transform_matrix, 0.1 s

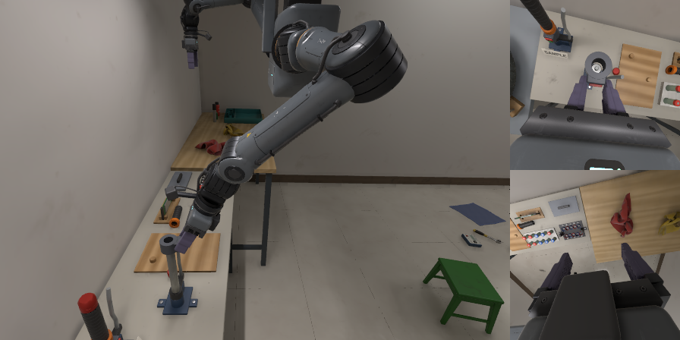R 448 -431 1351, 0 0 -100, 0 -100 0, 94. L 334 497 1016, 49 1 -87, 1 -100 0, 31. Base. Camera 184 1020 1487, -4 -89 -45, -100 3 3
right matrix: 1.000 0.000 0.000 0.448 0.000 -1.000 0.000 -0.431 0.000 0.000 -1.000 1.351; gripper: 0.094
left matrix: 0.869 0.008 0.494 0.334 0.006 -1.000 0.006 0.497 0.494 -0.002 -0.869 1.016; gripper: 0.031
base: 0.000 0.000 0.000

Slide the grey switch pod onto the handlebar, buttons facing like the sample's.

left matrix: 0.869 0.009 0.495 0.334 0.006 -1.000 0.006 0.498 0.495 -0.002 -0.869 1.001; gripper: 0.021
